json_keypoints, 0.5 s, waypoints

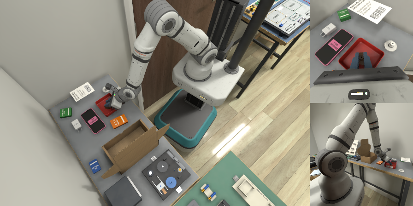R 529 -290 883, 35 -60 -72, -86 -51 0, 13. Camera 785 235 1819, -39 -30 -87, -60 80 0
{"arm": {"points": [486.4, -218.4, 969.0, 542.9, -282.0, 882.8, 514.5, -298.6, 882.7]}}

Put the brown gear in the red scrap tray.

{"arm": {"points": [487.0, -218.8, 969.7, 548.5, -278.6, 882.7, 508.9, -301.8, 882.7]}}
